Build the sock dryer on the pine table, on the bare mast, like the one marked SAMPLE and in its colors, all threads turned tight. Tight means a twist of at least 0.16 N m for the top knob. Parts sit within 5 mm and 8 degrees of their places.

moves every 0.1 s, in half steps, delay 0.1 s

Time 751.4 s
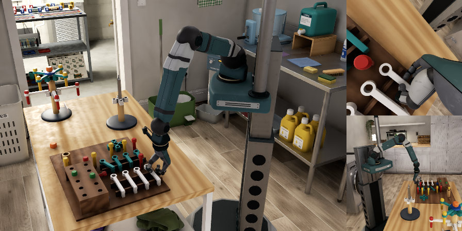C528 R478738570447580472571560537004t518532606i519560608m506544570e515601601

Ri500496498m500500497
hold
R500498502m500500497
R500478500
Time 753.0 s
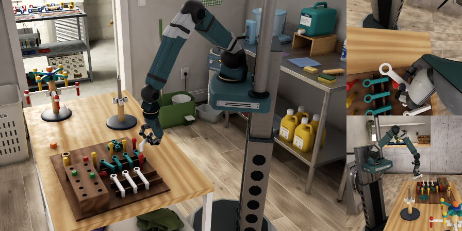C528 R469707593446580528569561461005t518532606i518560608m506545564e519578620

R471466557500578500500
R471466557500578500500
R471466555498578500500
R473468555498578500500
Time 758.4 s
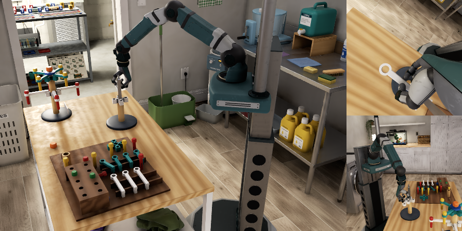C528 R422703720436576487572565523005t518533606i518560608m506545564e501593687

R500520498
R500512500
hold
hold
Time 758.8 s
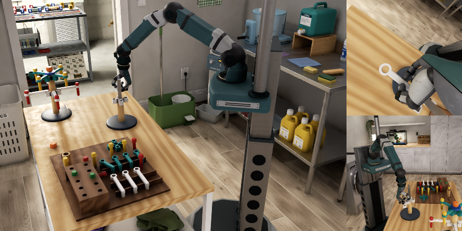C528 R422705720436575487572566524005t518533606i518560608m506545564e500594688

hold
R500508500t499502499m500500501
R500516498t499501499i501497499m500500502
R500518498m500499503
R500516500i500498499m500499503
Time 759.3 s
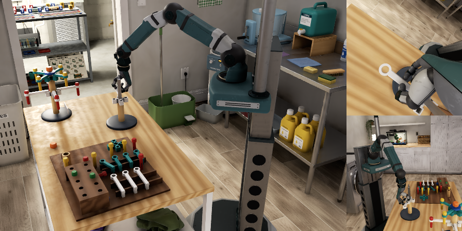C528 R422708720436575487572565524004t518532607i518560608m506544566e500595688

R502510500t500500499m500499503
hold
Rm500500502
R500500500
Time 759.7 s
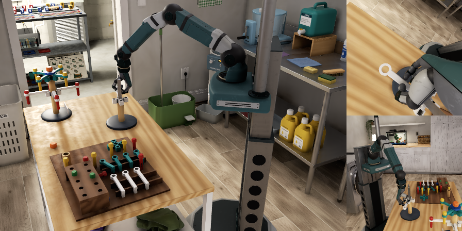C528 R422709720436575487572565524004t518532606i518560608m506543569e499596688

Ri500499500
hold
Rt500499500i500501500m500500499
Rt500496501i500503500
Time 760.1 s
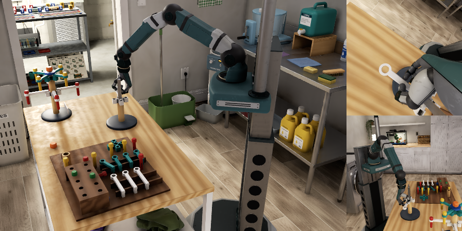C528 R422709720436575487572565524005t518532606i518560608m506543569e499596688

Rt499494501i499506500
Rt499493500i499510500m500500502
Rm500500504
Rm500500504
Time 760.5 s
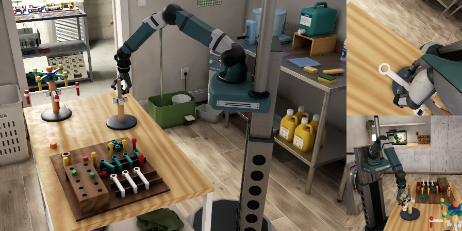C528 R422709720436575487572565524017t517524606i517569608m506543571e499596688

Rm500500503
hold
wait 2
R517482503500502500500
R535466506t500501500i500499499
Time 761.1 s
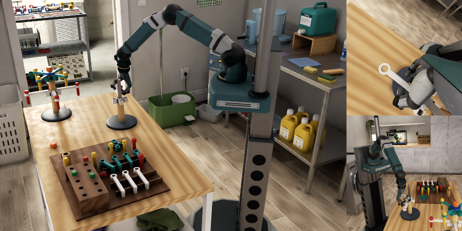C528 R422709720436575487572565524018t517524606i517571608m506543574e500595688

R557468501500494500500i500498499
R567484491502480498500t500503500i500497500
R558498472504460497500t500501500i500499500
R543504454504442497500m500500499
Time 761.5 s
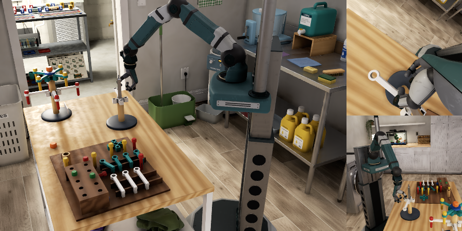C528 R434704719437576482570565531015t517525606i517568608m506543574e507585687

R533508442505430495500i500499500m500501500
R528510439505426495500m500500499
R525510439505424495500i500500501m500500501
R524508437505424495500t500501500i500499500m499500500
